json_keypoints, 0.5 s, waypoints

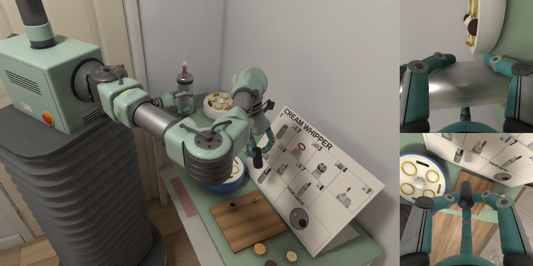R 256 -581 232, 11 -19 -98, -69 -73 6, 24, tips 0 -21 145, 17 10 145, -17 11 145. L 598 -98 88, 86 -50 -10, -33 -40 -86, 77, tips 0 42 145, 30 -12 144, -55 -36 146. Base. Camera -393 -762 813, 67 40 -62, 52 -85 1
{"right": {"points": [242.9, -558.5, 349.4, 271.3, -565.1, 230.9, 240.8, -597.4, 233.8], "thumb": [0.0, -20.7, 144.6], "index": [17.2, 9.7, 144.7], "middle": [-17.2, 10.8, 144.5]}, "left": {"points": [494.1, -38.5, 100.3, 581.6, -117.2, 46.3, 613.7, -78.7, 129.5], "thumb": [0.0, 42.2, 145.4], "index": [29.9, -11.6, 143.6], "middle": [-54.8, -36.0, 146.2]}, "base": [0.0, 0.0, 0.000]}

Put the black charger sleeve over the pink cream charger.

{"right": {"points": [300.1, -454.0, 408.0, 332.9, -464.4, 292.1, 317.3, -489.3, 293.7], "thumb": [0.0, -4.0, 136.9], "index": [-4.8, -2.2, 131.8], "middle": [2.8, -3.2, 131.5]}, "left": {"points": [493.8, -38.4, 100.0, 584.0, -114.1, 52.8, 610.9, -81.4, 123.3], "thumb": [-1.0, 31.2, 143.1], "index": [2.2, -14.5, 134.5], "middle": [-7.7, -9.1, 137.2]}, "base": [0.1, 0.1, 0.000]}
